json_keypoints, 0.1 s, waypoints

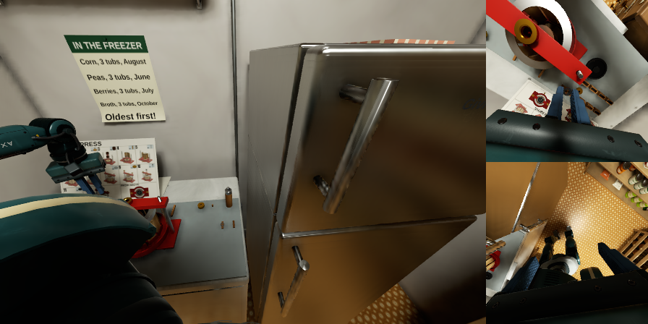R 282 -176 516, 0 0 -100, -9 -100 0, 110. L 154 660 218, 1 1 -100, -91 43 0, 15. Base. Head 34 34. Camera 103 50 586, 69 47 -55, 56 -83 0
{"right": {"points": [282.4, -177.1, 635.8, 288.2, -111.8, 516.1, 276.1, -241.2, 515.5]}, "left": {"points": [153.6, 658.6, 338.4, 138.7, 667.0, 218.4, 170.1, 652.3, 218.4]}, "base": [0.0, 0.0, 0.000], "head": [0.595, 0.586]}

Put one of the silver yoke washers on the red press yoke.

{"right": {"points": [282.4, -178.0, 635.1, 288.4, -111.7, 515.9, 276.7, -241.2, 514.3]}, "left": {"points": [133.7, 641.5, 368.4, 125.3, 645.7, 248.3, 143.3, 636.9, 248.5]}, "base": [0.2, 0.0, -0.001], "head": [0.577, 0.589]}
